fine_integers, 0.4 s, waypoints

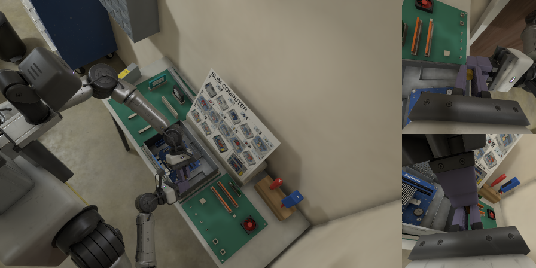R 383 -228 160, 92 -31 -24, -4 -69 73, 8. L 401 -205 182, -39 -66 -64, -92 31 24, 14. Base. Camera 136 -412 1254, 38 23 -90, 65 -76 8
38251,-22772,16011,19819,5271,13370,842,40066,-20484,18212,14355,-17929,3817,1381,0,0,0

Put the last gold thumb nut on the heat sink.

38154,-22779,16014,19811,5362,13425,2442,40113,-20495,18267,14336,-17915,3793,0,-2,-2,-1
